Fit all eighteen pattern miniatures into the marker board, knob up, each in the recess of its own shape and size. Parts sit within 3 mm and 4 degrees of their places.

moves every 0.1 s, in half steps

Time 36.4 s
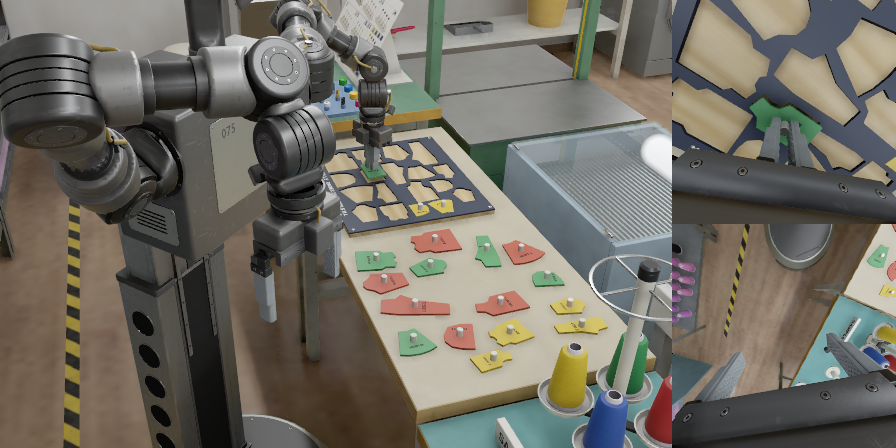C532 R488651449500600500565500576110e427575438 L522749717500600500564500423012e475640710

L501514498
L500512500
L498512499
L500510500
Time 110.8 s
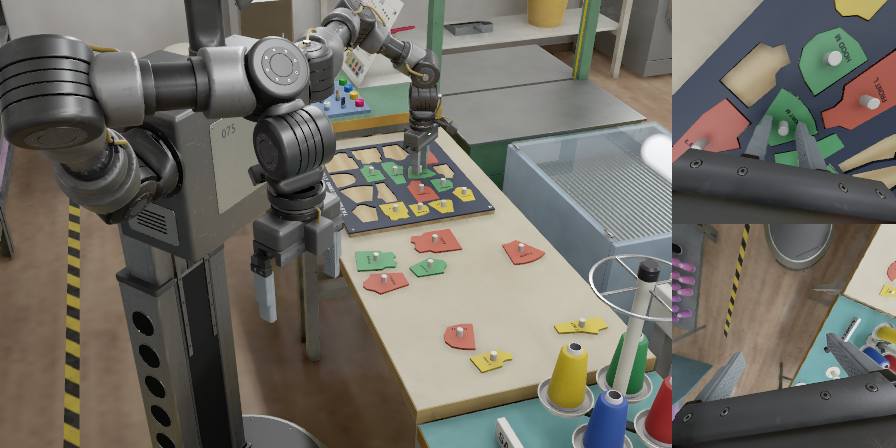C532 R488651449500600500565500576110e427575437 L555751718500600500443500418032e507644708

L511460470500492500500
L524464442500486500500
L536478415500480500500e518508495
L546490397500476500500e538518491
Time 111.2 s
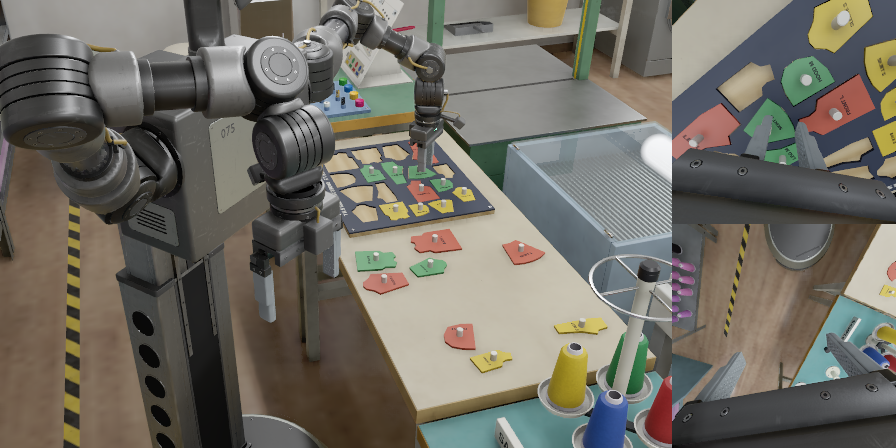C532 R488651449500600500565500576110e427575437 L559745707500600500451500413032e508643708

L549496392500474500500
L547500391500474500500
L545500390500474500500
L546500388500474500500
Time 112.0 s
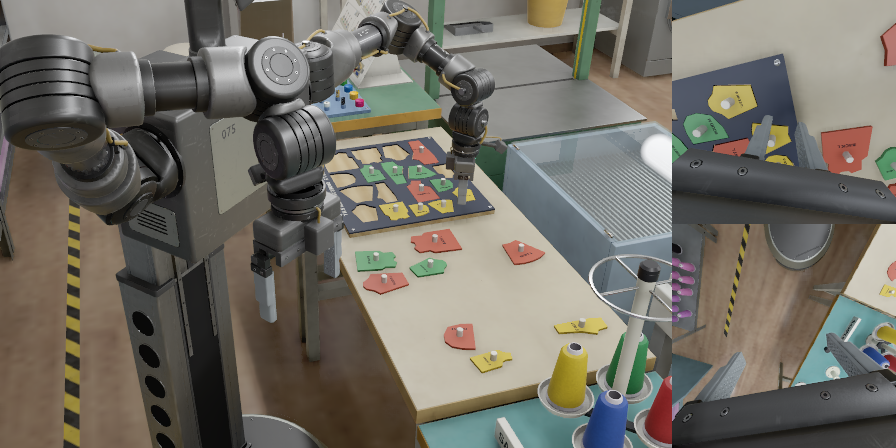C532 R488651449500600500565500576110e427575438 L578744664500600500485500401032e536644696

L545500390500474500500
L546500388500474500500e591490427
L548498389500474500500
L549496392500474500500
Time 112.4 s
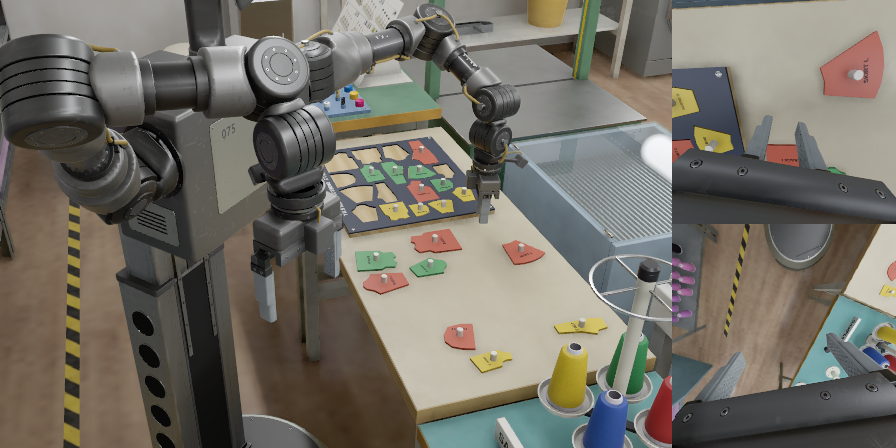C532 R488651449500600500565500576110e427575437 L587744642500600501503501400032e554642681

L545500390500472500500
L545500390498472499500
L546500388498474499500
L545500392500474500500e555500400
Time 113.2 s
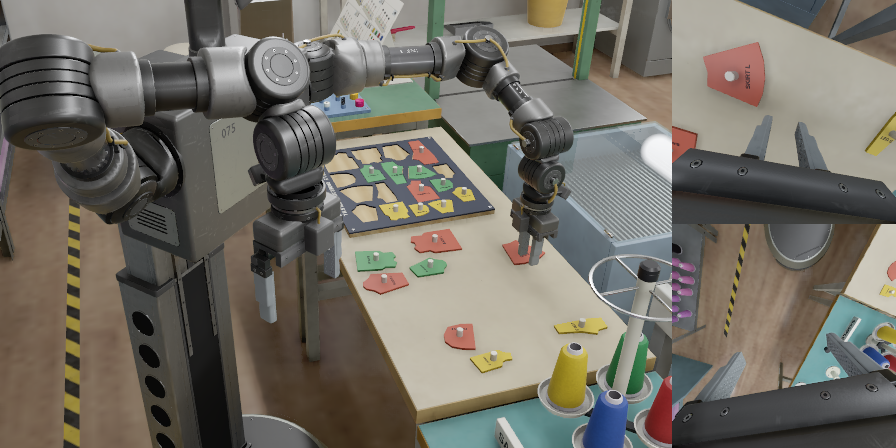C532 R488651449500600500565500576110e427575437 L606744598499600501538501408032e577644641

L545500390501474498500
L545500392501474498500
L547498391499474498500
L544500394498476499500
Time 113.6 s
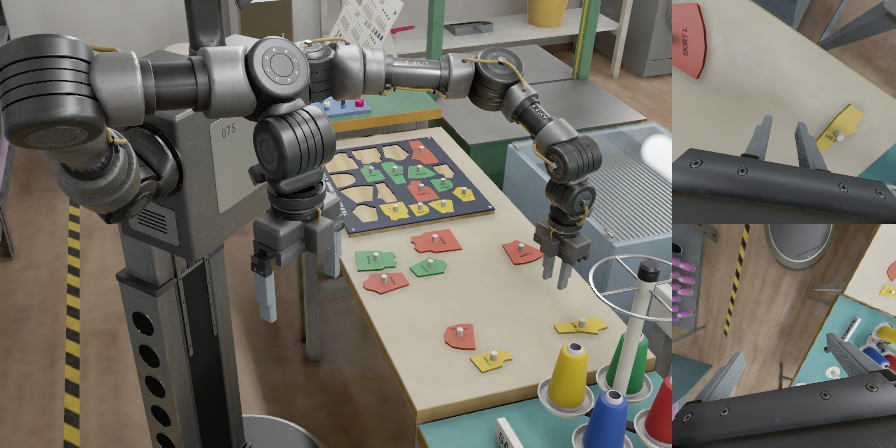C532 R488651449500600500565500576110e427575437 L614744579500600501553501415032e580647618

L542504402500476500500
L535508417500480500500
L528514435501484498500
L519518458501490498500
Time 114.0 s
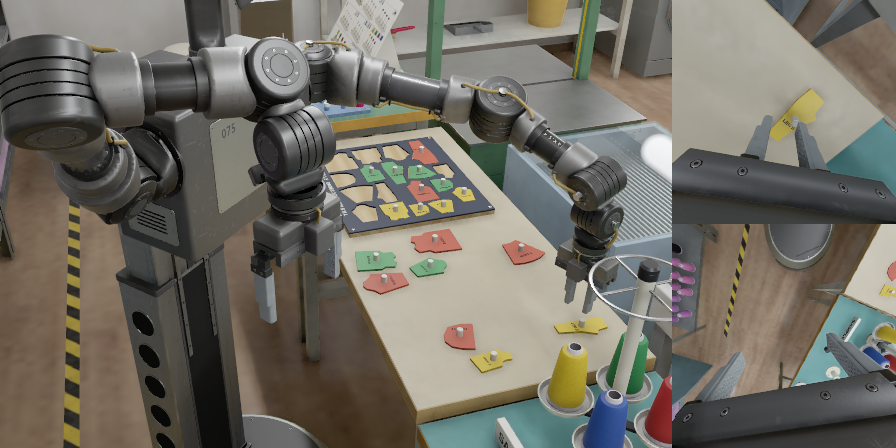C532 R488651449500600500565500576110e427575437 L622746559499600500566501425032e577653592

L513518477501494498500
L507514492e490510478
hold
hold
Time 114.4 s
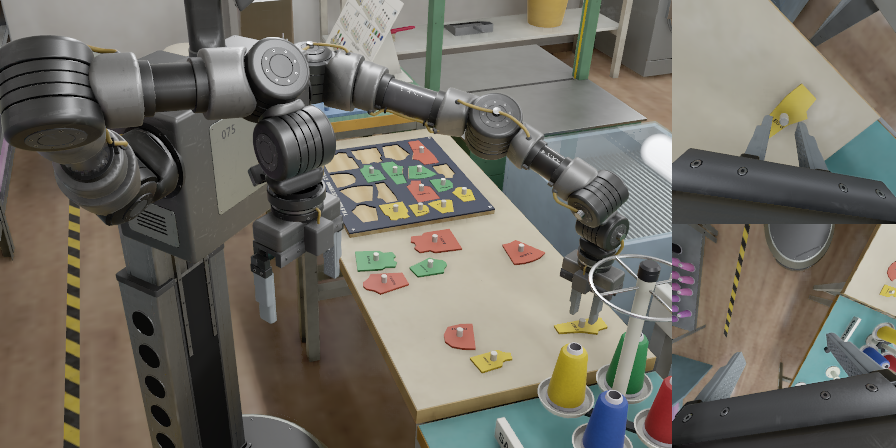C532 R488651449500600500565500576110e427575438 L623749556500600501568501426032e574656585

hold
hold
L500510500
L500522500
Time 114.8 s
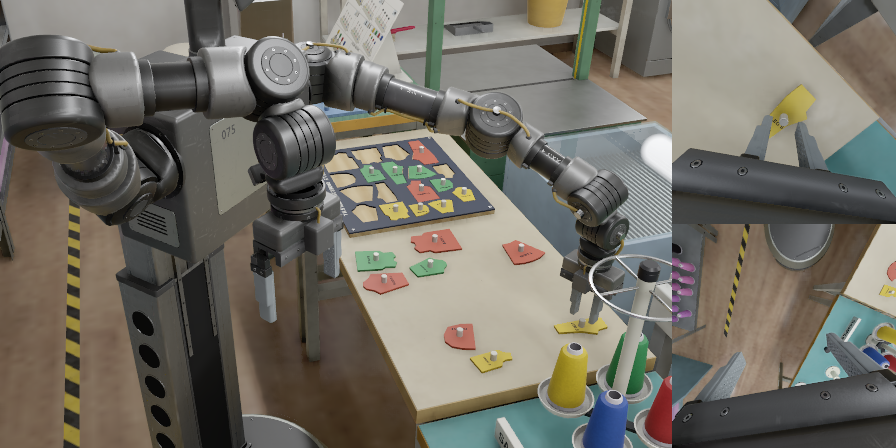C532 R488651449500600500565500576110e427575438 L623749556500600501568500427032e574656585

L499528502
L500524500
L500516500
L500508500498500499468
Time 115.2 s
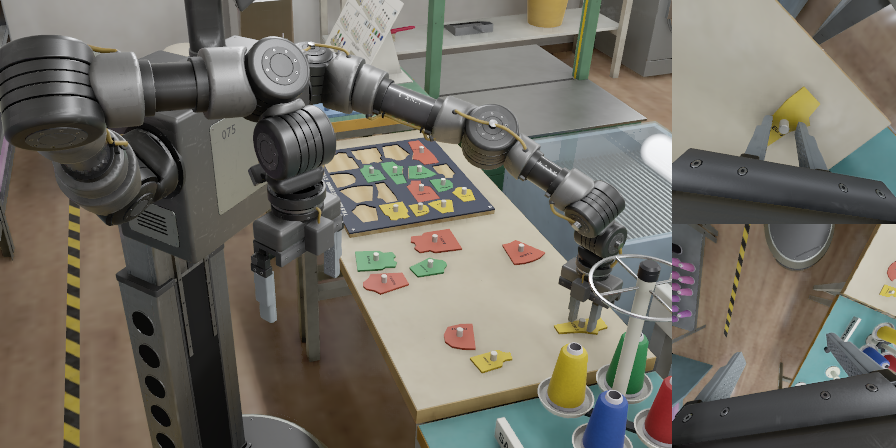C532 R488651449500600500565500576110e427575438 L623754556500600501568501426032e572660582

L499504502
L499504502
hold
hold
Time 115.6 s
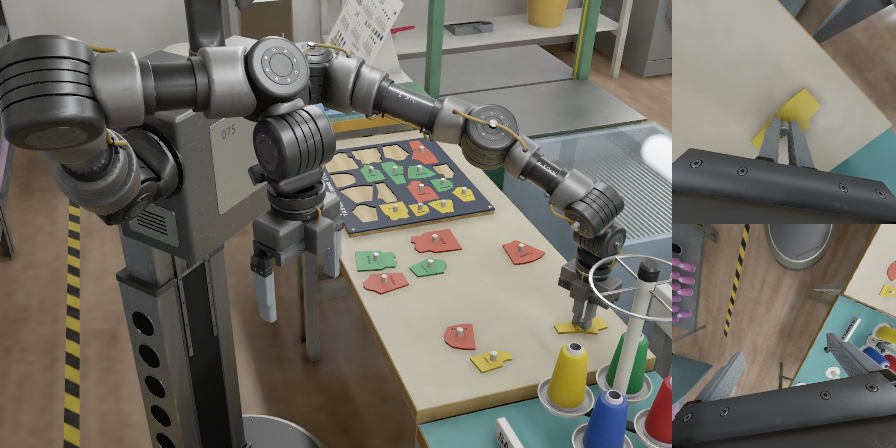C532 R488651449500600500565500576110e427575438 L623755556500600500568500427012e572661583

hold
hold
hold
L500492500
L499478502
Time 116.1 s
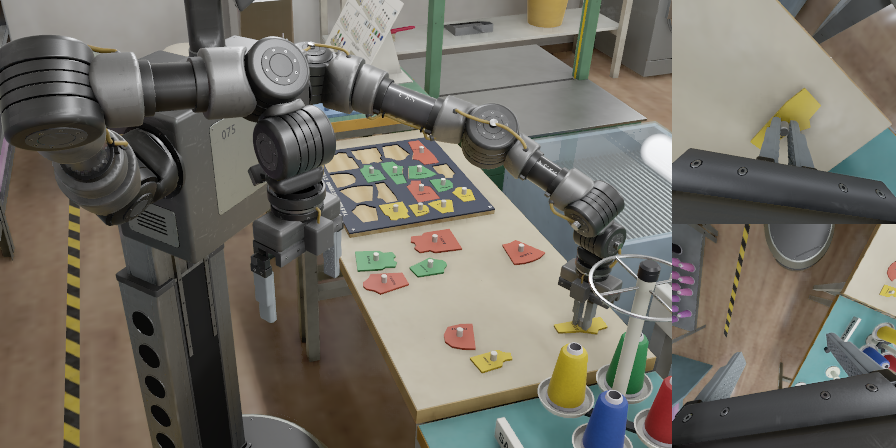C532 R488651449500600500565500576110e427575438 L623754556500600500568500426011e572660583

L493458510500502500500
L484444525500506500500
L466448552500516500500
L448462576499524502500e525460645
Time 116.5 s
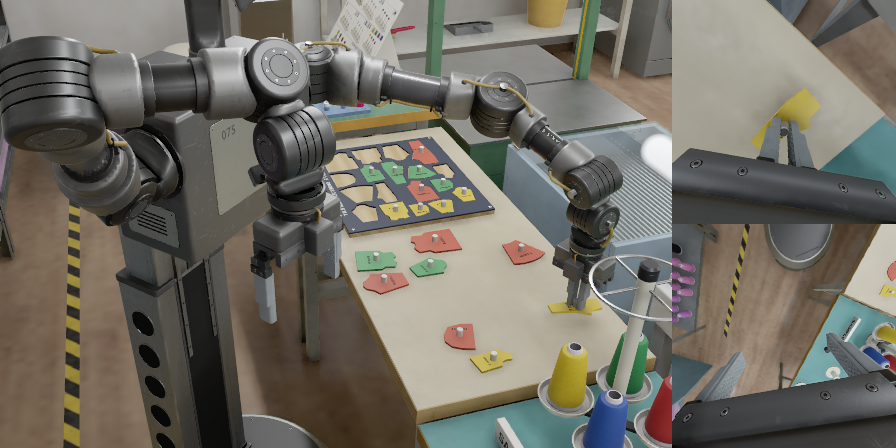C532 R488651449500600500565500576110e427575438 L620745561501600500564500423011e578651598

L435478593499530502500
L431490598499532502500
L428500602500532500500
L428502602502532501500
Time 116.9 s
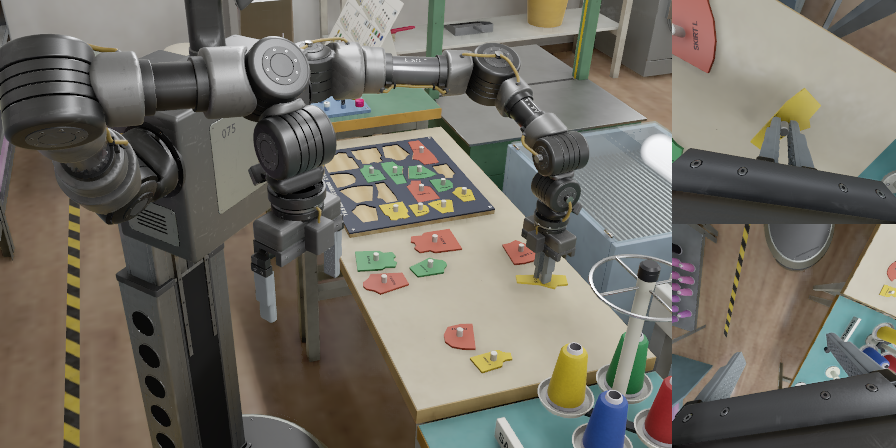C532 R488651449500600500565500576110e427575437 L605743582501600500544499410011e579647627

L428502602501532502500
L428500602501532502500
L428500602499532502500
L430500602499532502500
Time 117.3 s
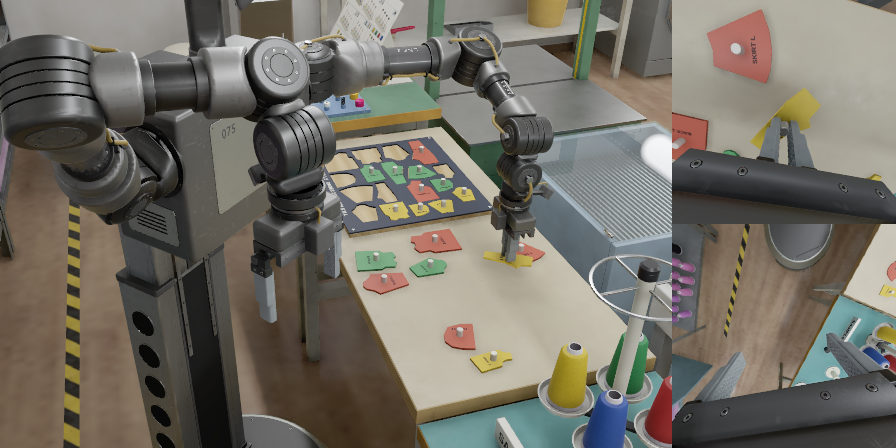C532 R488651449500600500565500576110e427575437 L591743602500600500523500403011e574645650

L430500602499532502500
L430500602500532500500
L428500600500532500500
L428500600502532501500
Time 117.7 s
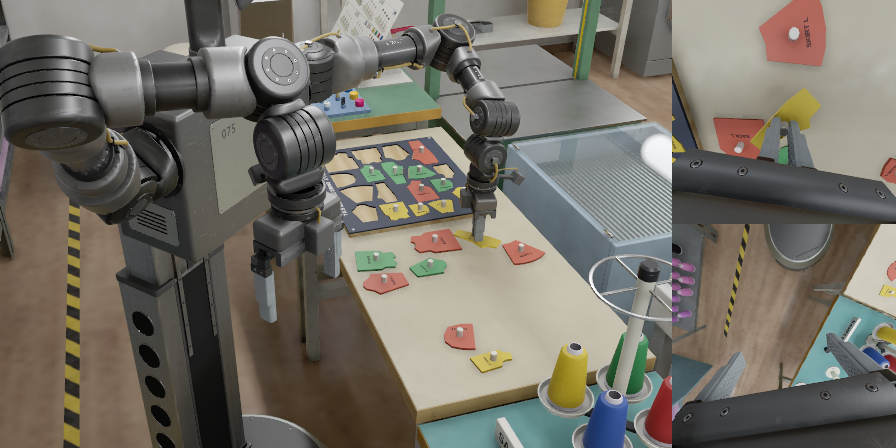C532 R488651449500600500565500576110e427575437 L577743622500600500501500400011e562645671

L430500600502532501500
L430500600500532500500
L430500602499532502500
L430500600499532502500
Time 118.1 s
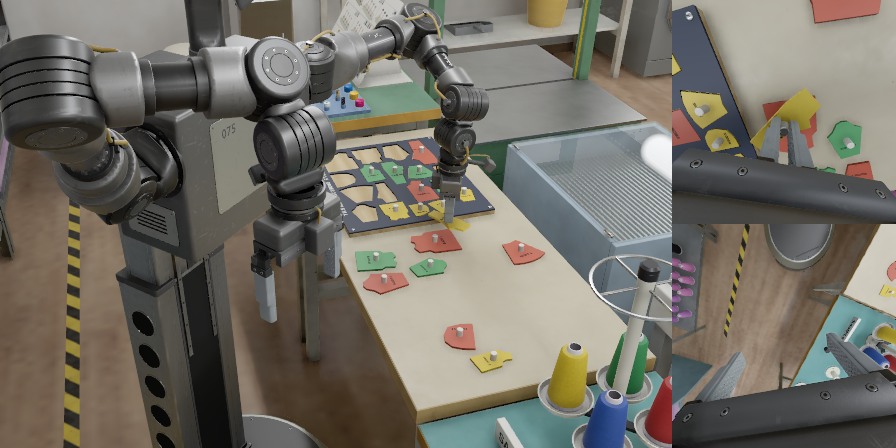C532 R488651449500600500565500576110e427575437 L564743643500600500479500402011e545644689

L430500602500532500500e388488575
L430500602500532500500e379490568
L430500600500532500500e373492560
L430500600500532500500
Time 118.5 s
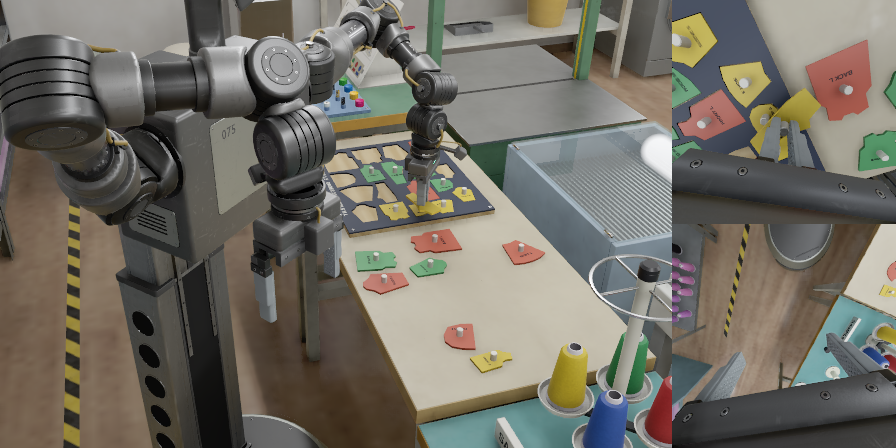C532 R488650449500600500565500576110e427575438 L550743663500600500458500409011e522642703

L430500600502532501500
L430500600502532501500e378482530
L435502591500530500500
L442506581500526500500
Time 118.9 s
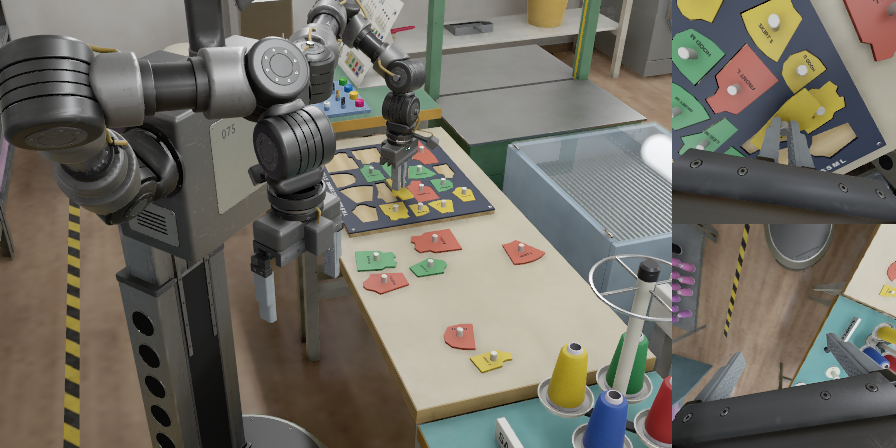C532 R488651449500600500565500576110e427575437 L536743682500600500440500420011e498638710

L455512566500522500500
L469520549500516500500
L481522528500510500500e477506501
L492518512e489512501
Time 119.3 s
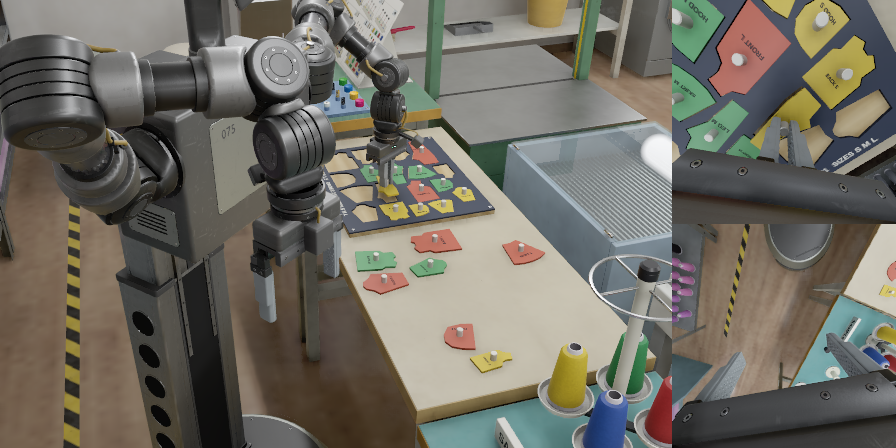C532 R488651449500600500565500576110e427575438 L531747690500600500433500426011e489637711

L497512503
L498508501
hold
hold
hold
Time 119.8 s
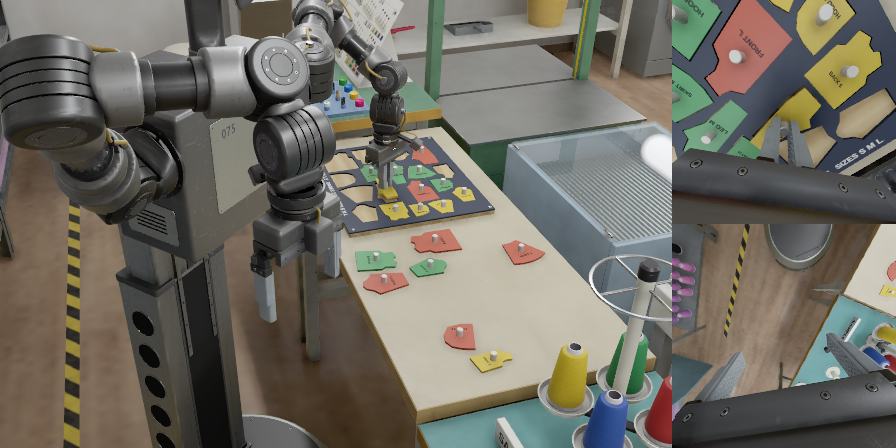C532 R488651449500600500565500576110e427575437 L530748691500600500433500426011e488638711

L501506498
L501512498
L500514500
L500512500
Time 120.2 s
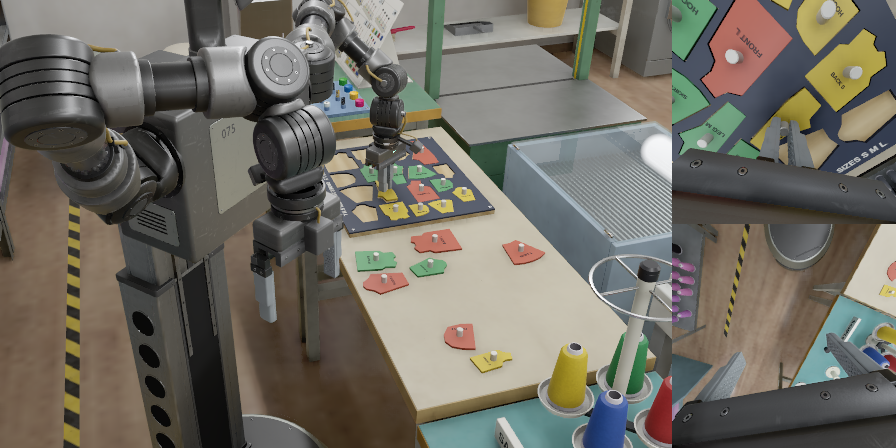C532 R488651449500600500565500576110e427575437 L530751690500600500433500426011e489639711

L500510500
L500510500
L500506500
hold
hold
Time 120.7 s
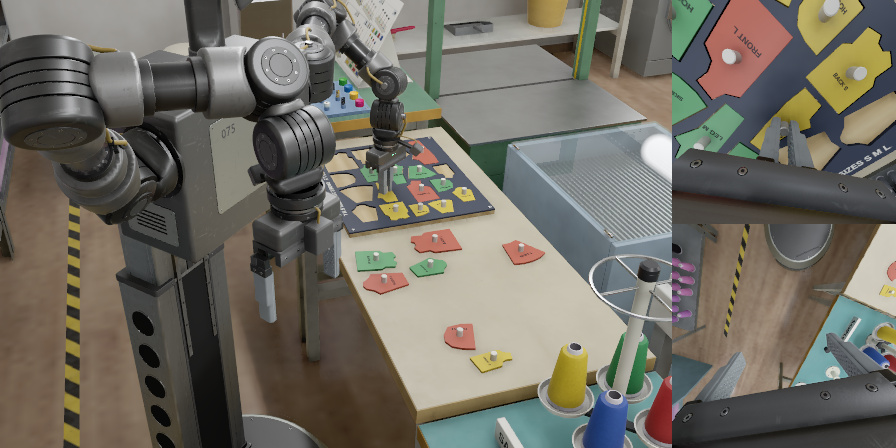C532 R488651449500600500565500576110e427575437 L530752690500600500433500426011e490640711

hold
L500502500500500500521
hold
hold
hold
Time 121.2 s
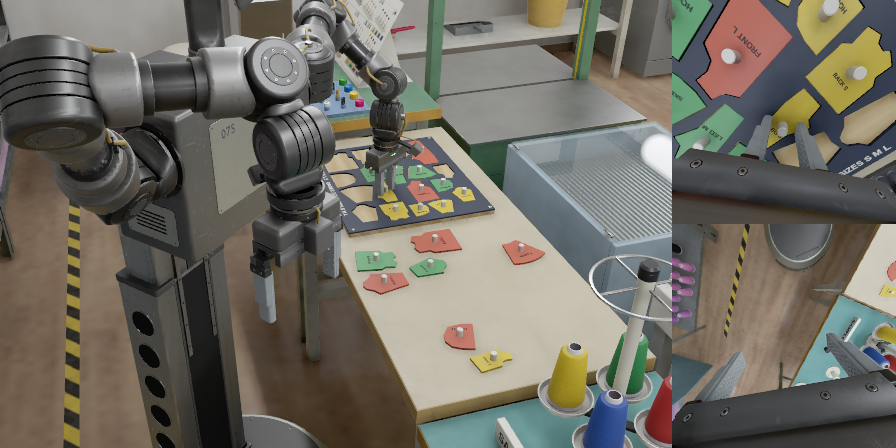C532 R488651449500600500565500576110e427575437 L530752690500600500433500426033e490640711

L500500500
L500490500
L501478498
L511466483500494500500
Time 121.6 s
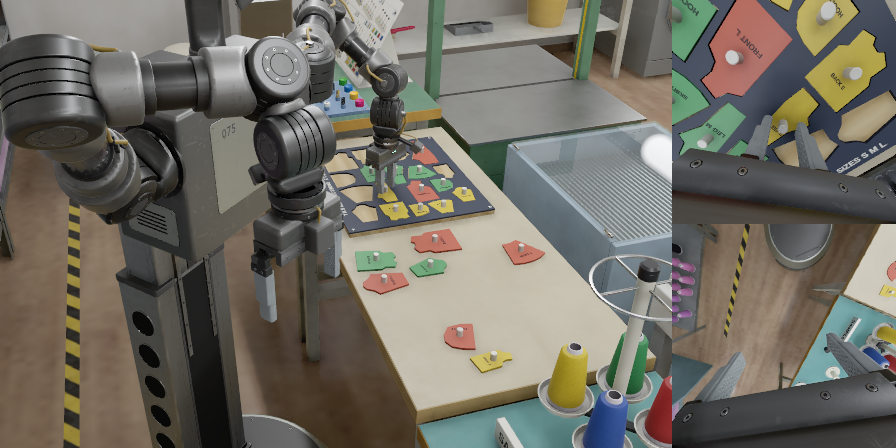C532 R488651449500600500565500576110e427575437 L530749690500600500433500426032e489639711

L525460459500486500500e521492498
L542470431500474500500e552506495
L555484408500464500500e586516490
L559496394500460500500e615518480
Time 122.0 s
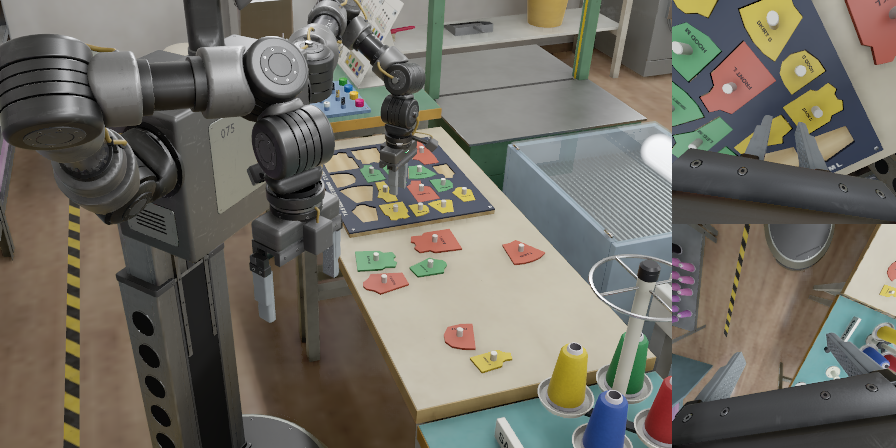C532 R488651449500600500565500576110e427575437 L539744676500600500448500414032e499639710

L559500392500460500500e623520472
L555500391500460500500
L552500390500458500500
L550500388500458500500
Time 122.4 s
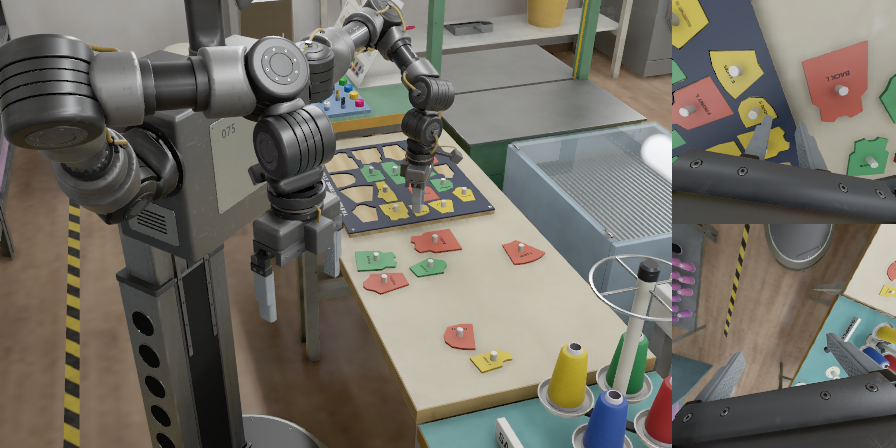C532 R488651449500600500565500576110e427575437 L550744654500600500474500403032e524642702

L548500387500458500500
L546500387499458502500
L543500385500458500500
L541498385500458500500
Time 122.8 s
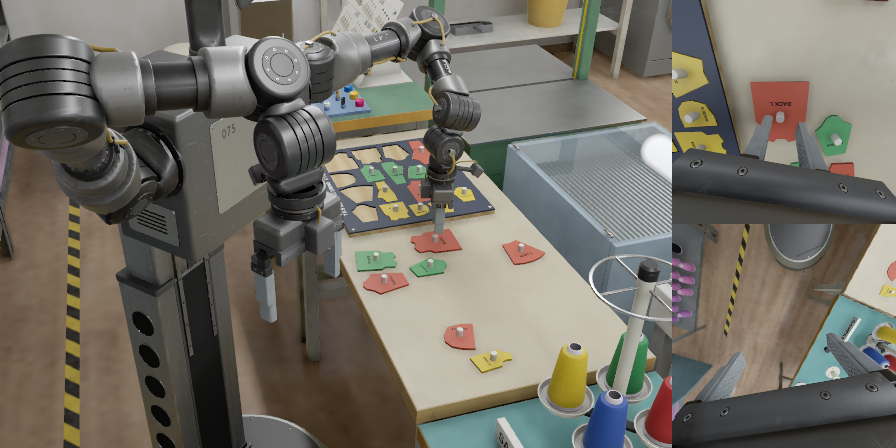C532 R488651449500600500565500576110e427575437 L558745634500600500499500400032e549645686

L536498386500458500500e596504395
L534500385500458500500e587502390
L533500383500458500500e579500384
L529500383500458500500e567502382
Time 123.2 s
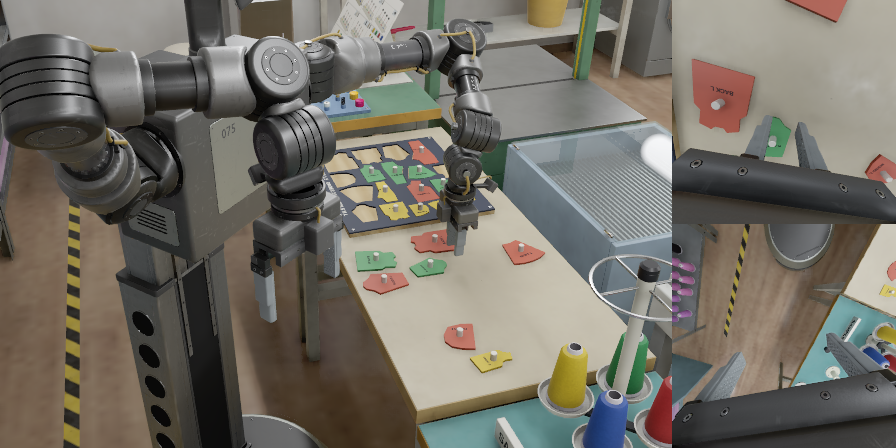C532 R488651449500600500565500576110e427575437 L565744611500600501527501404032e567645664

L527498381498458499500e555500385
L525498380498458499500
L523498382500458500500
L519500380500458500500
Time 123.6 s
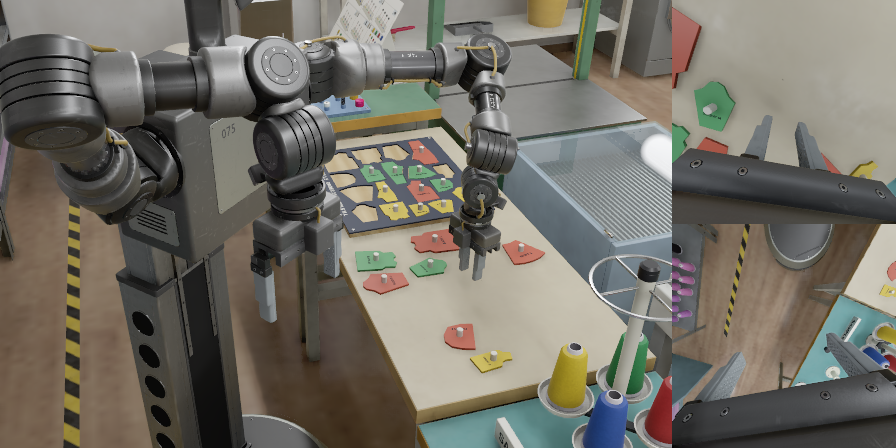C532 R488651449500600500565500576110e427575437 L570744587500600500553500415032e577646640

L517500380500458500500
L513500381500460500500
L511500380500460500500
L509500379499460498500
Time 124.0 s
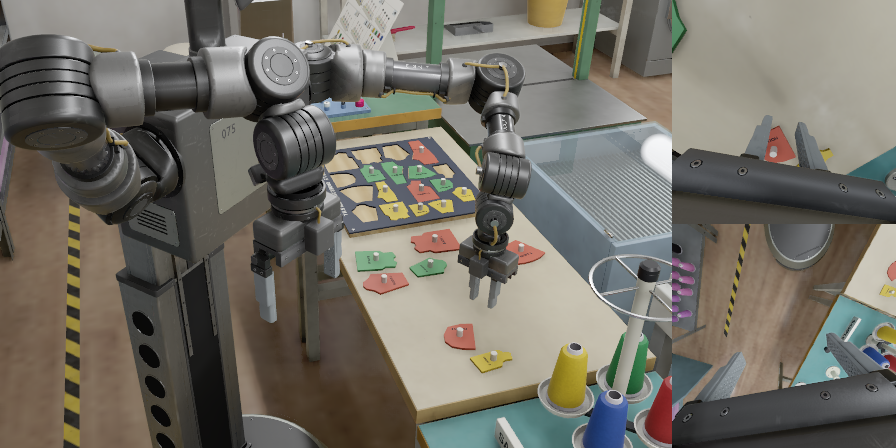C532 R488651449500600500565500576110e427575437 L574744561499600501577501436032e580648617

L507500379499460498500e493504385
L503500386500462500500
L502502396500466500500
L500510416500472500500
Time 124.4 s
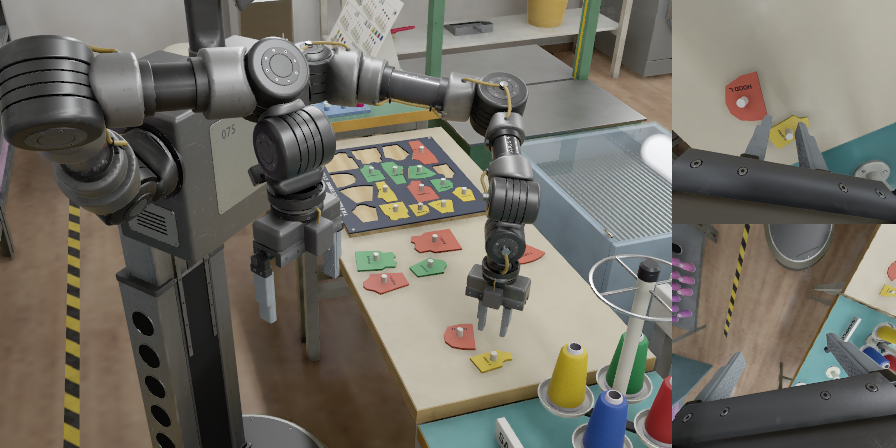C532 R488651449500600500565500576110e427575438 L574745538499600501591501458032e578650595

L500518437498480499500
L500520465498488499500
L501518484
L501512496
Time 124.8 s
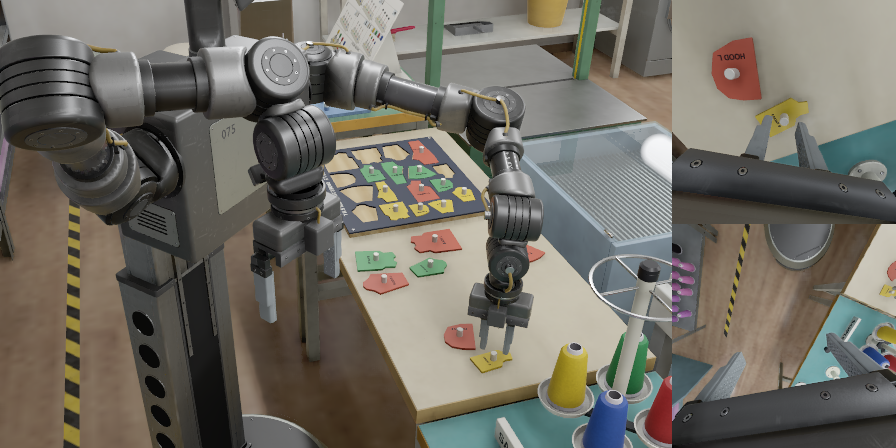C532 R488651449500600500565500576110e427575438 L574748532499600500593501464032e575653587

hold
L500500500
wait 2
L500510500
L500520500
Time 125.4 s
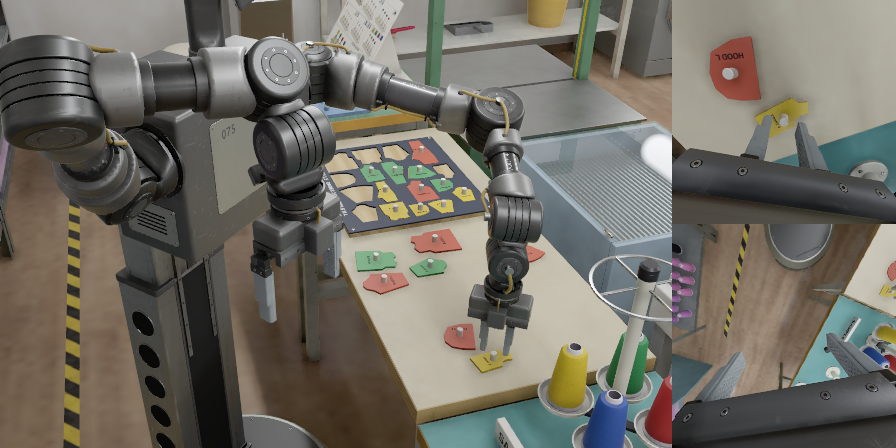C532 R488651449500600500565500576110e427575437 L574749532500600500593500464032e575654586

L500526500
L500524500
L500518500
L500510500500498500468
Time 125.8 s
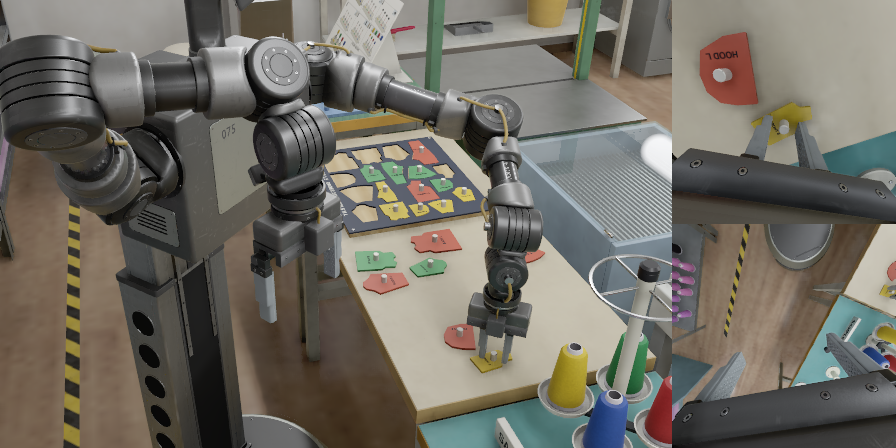C532 R488651449500600500565500576110e427575437 L574754532499600500593500464032e574657586

hold
hold
L500500500
hold
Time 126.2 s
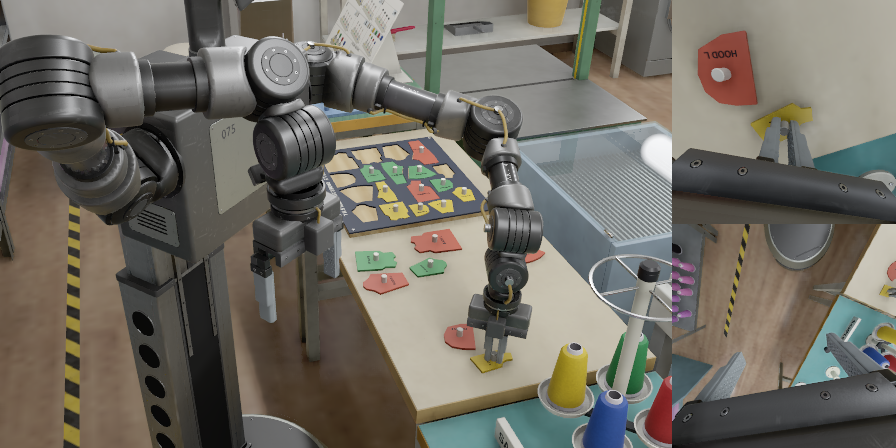C532 R488651449500600500565500576110e427575438 L574755532499600500594501465012e574658586

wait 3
L499490502
L499478504500502500500
L500458513500504500500
L500444527500508500500
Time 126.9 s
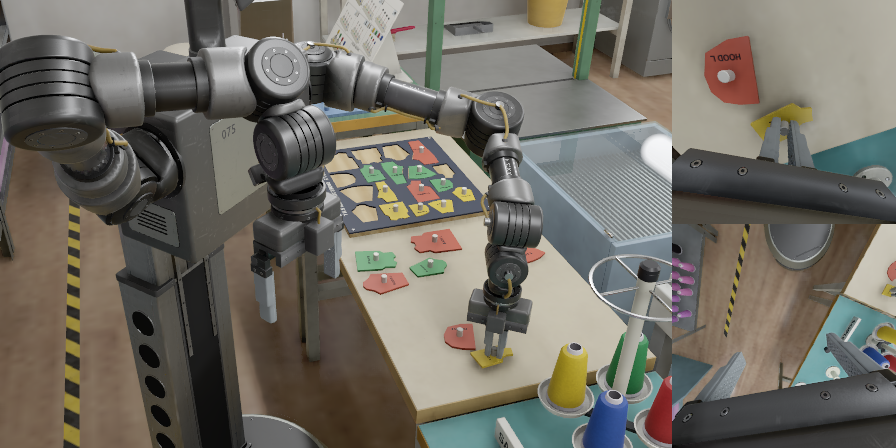C532 R488651449500600500565500576110e427575438 L574751533500600500593500464011e575655587

L500450563500516500500
L499464596500524500500e525464591
L498482618500528500500
L499492623502530501500
